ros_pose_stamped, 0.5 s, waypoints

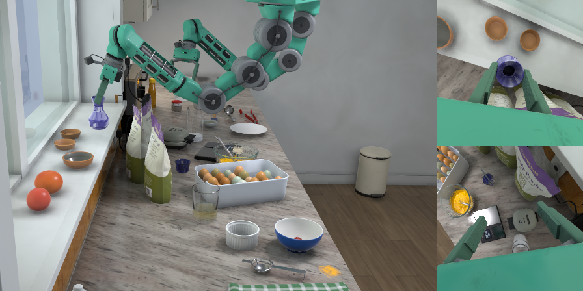R 476 -19 343, -1 50 -87, 100 5 1, 104. L 525 565 356, 33 19 -93, 50 -87 0, 47. Base. Camera -509 2079 810, 33 -89 -32, -93 -37 4
right_pose: {position: {x: 0.4759, y: -0.0194, z: 0.3433}, orientation: {x: -0.663, y: -0.702, z: -0.184, w: 0.183}}
right_gripper: {position: 0.1040}
left_pose: {position: {x: 0.5252, y: 0.5648, z: 0.3556}, orientation: {x: -0.948, y: -0.254, z: -0.186, w: 0.051}}
left_gripper: {position: 0.0471}
base: {forward: 0.0000, left: 0.0000, turn_left: 0.000}

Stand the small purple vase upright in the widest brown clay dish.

left_pose: {position: {x: 0.4635, y: 0.7541, z: 0.3639}, orientation: {x: -0.916, y: -0.351, z: -0.181, w: 0.069}}
left_gripper: {position: 0.0379}
base: {forward: 0.0000, left: -0.0001, turn_left: 0.000}
